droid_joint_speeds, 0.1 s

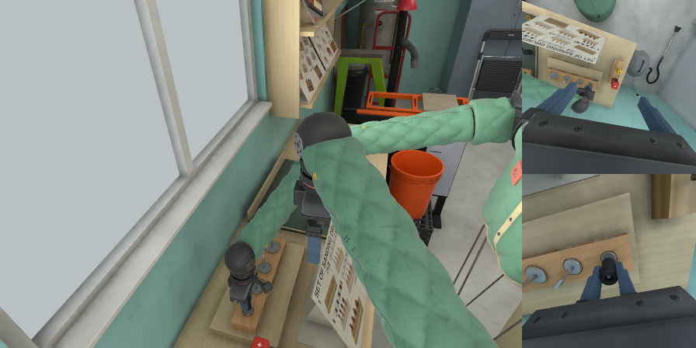R joints 79 1 -101 65 -96 74 -110, 839 218 125, 0 0 -100, 6 100 0, 26. L joints 105 64 -83 121 106 -104 60, 619 318 584, 0 0 -100, 0 100 0, 110. Torso joints 862. Base. Camera 581 770 1058, 25 -77 -59, -96 -26 -6

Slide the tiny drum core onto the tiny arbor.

[-0.02, 0.00, -0.01, -0.02, -0.01, -0.02, -0.01, 0.85, 0.00, 0.00, 0.00, 0.00, 0.00, 0.00, 0.00, 0.00, 0.000, 0.000, 0.000, 0.00]
